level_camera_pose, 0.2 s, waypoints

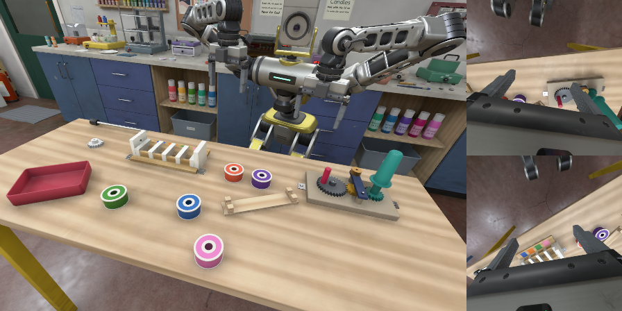R -10 202 716, 0 100 0, 83 0 -55, 110. L 265 256 597, 0 100 0, 84 0 -55, 110. Base. Camera 411, 3 56 83, 100 -5 0
R497551429500600500583500445110 L566564399500600500584500445110 B500500500

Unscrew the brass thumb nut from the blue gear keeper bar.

R498550429500600500583500445110 L566564400500600500584500445110 B508499492
